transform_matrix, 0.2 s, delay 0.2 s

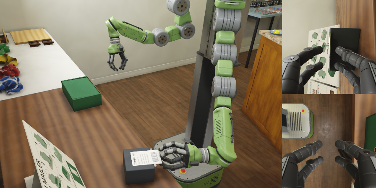R 470 -207 156, 0 26 -97, 100 2 0, 24, tips 19 -20 147, 18 20 146, -18 20 146, -18 -20 146. L 592 474 76, 91 -42 0, 0 0 -100, 24, tips 18 20 147, 18 -20 147, -18 -19 146, -18 20 147. Base. Camera 1056 1095 800, -43 -75 -50, -88 48 3
right matrix: -0.021 1.000 -0.004 0.470 0.966 0.021 0.259 -0.207 0.259 0.001 -0.966 0.156; gripper: 0.024; thumb: 0.019 -0.020 0.147; index: 0.018 0.020 0.146; middle: -0.018 0.020 0.146; ring: -0.018 -0.020 0.146
left matrix: -0.424 0.002 0.906 0.592 -0.906 -0.001 -0.424 0.474 0.000 -1.000 0.002 0.076; gripper: 0.024; thumb: 0.018 0.020 0.147; index: 0.018 -0.020 0.147; middle: -0.018 -0.019 0.146; ring: -0.018 0.020 0.147
base: 0.000 0.000 0.000

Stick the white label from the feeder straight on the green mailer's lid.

right matrix: -0.020 1.000 -0.005 0.470 0.965 0.021 0.261 -0.208 0.261 0.000 -0.965 0.156; index: 0.018 0.020 0.147; middle: -0.018 0.020 0.147
left matrix: -0.423 0.000 0.906 0.604 -0.906 0.001 -0.423 0.469 -0.001 -1.000 0.000 0.075; middle: -0.018 -0.020 0.146
